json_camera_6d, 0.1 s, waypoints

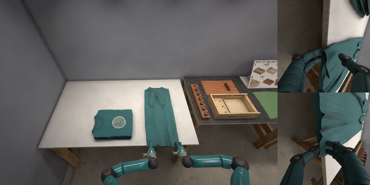R 320 447 1182, -2 -8 100, -1 -100 -8, 10, tips 0 -14 146, 12 13 147, -12 13 147. L 95 456 1183, -1 -8 100, -1 -100 -8, 43, tips 0 48 145, 12 -13 147, -12 -12 147. Base. Camera 1201, -1 -65 -76
{"right": {"position": [0.320, 0.447, 1.182], "rotation": [-1.000, 0.010, -0.019, -0.009, -0.997, -0.082], "gripper": 0.010, "thumb": [0.000, -0.014, 0.146], "index": [0.012, 0.013, 0.147], "middle": [-0.012, 0.013, 0.147]}, "left": {"position": [0.095, 0.456, 1.183], "rotation": [-1.000, 0.014, -0.004, -0.013, -0.997, -0.077], "gripper": 0.043, "thumb": [0.000, 0.048, 0.145], "index": [0.012, -0.013, 0.147], "middle": [-0.012, -0.012, 0.147]}, "base": [0.000, 0.000, 0.000]}

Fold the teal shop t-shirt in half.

{"right": {"position": [0.320, 0.444, 1.182], "rotation": [-1.000, 0.008, -0.021, -0.006, -0.997, -0.077], "gripper": 0.000, "thumb": [0.000, -0.009, 0.146], "index": [0.012, 0.007, 0.146], "middle": [-0.012, 0.006, 0.146]}, "left": {"position": [0.095, 0.453, 1.182], "rotation": [-1.000, 0.013, -0.006, -0.013, -0.997, -0.074], "gripper": 0.037, "thumb": [0.000, 0.046, 0.145], "index": [0.012, -0.007, 0.147], "middle": [-0.012, -0.006, 0.147]}, "base": [0.000, 0.000, 0.001]}
